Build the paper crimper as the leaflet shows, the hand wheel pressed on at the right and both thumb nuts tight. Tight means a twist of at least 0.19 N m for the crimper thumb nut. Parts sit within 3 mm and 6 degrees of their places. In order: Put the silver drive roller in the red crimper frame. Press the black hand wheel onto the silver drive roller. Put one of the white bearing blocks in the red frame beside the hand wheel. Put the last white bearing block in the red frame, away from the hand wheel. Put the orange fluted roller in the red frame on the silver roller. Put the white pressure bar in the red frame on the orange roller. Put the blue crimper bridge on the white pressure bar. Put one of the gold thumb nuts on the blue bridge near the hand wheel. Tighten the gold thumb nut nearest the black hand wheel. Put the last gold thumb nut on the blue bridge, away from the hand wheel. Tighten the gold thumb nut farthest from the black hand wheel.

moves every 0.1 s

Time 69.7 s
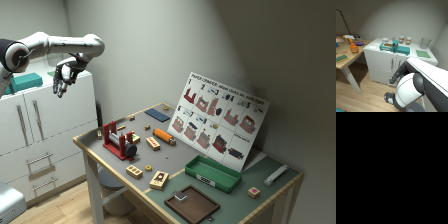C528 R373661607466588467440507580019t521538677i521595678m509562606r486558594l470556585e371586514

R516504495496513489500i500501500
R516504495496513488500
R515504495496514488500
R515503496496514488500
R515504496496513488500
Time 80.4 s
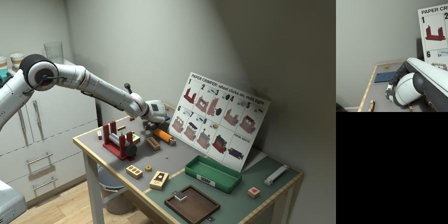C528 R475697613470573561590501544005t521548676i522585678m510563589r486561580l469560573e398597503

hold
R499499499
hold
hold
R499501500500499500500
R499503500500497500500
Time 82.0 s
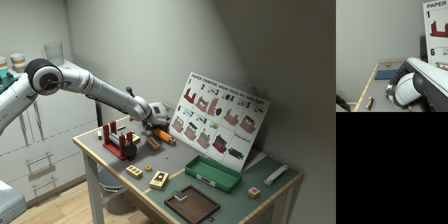C528 R475701613466574558587500550005t522548676i522585678m510563589r486561580l469560573e400600503

R499500499500499500500t501506498i501494498
Rt500502499i500498499
Rt500499500i500501500
Rt500498500i500501500
Rt500498500i500502500
R500499500t499497500i499503500
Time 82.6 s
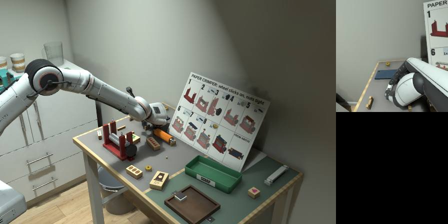C528 R475701613466574558586500551007t523546676i523586678m510563589r486561580l469560573e401601503

Rt499494500i499507500m500499503r500499502l500499502
Rt499490500i499511500m500497505r500500505l500500504
Rt498490500i499511500m499499510r500499506l501498505
Rt498492500i499509500m499500507r500499504l502497508
R499497499t499499501i499501501m499501510r500497509l502497508
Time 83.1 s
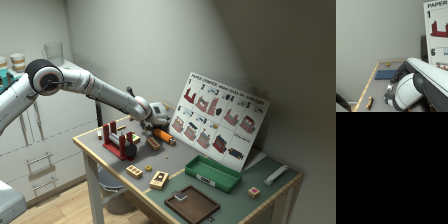C528 R475701614466574558586500551023t522535676i521599678m509561598r486560586l469557579e401601503

R499487499500500499500t500507500i501495500
R499475500500499498500t501521496i502481496m500500501r500499502l500500499
R499475501498494494500t503532491i504470491m500500495r500500496l501500496
R499484501497489490500t500495501i499502501m500500502r500500502l500500501
R498493501497486488500t499484504m500500503r500500503
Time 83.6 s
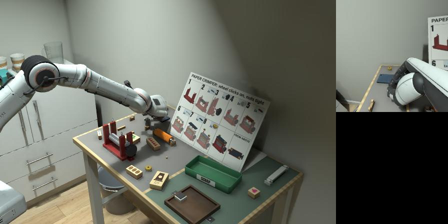C528 R475693614467577555583496556000t523559671i524577673m509561600r486557589l470556581e399597502

R498496501497486488500l500500503
R498497501497486488500m500500501r500500501
R498498501497486488500
R498498501497486488500
R498498501498487488500
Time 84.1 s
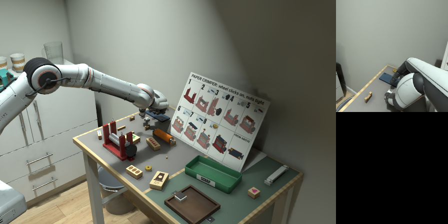C528 R475692614475588540560482578018t522539677i522594678m509561605r486557593l470556584e400599503

R498499501498487488500
R498499501497486488500
R498499501497486488500
R497498501497487488500
R497498500497487488500
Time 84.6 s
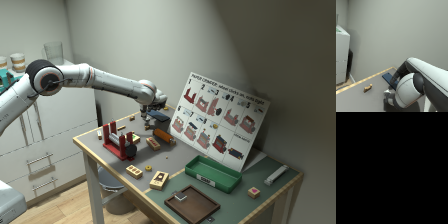C528 R474692614487594530533475591018t522539677i522594678m509561605r486557594l470556584e401601504

R497498500497486488500
R497499500497486488500
R497499501497487488500
R497499500497487489500
R497499500497486488500
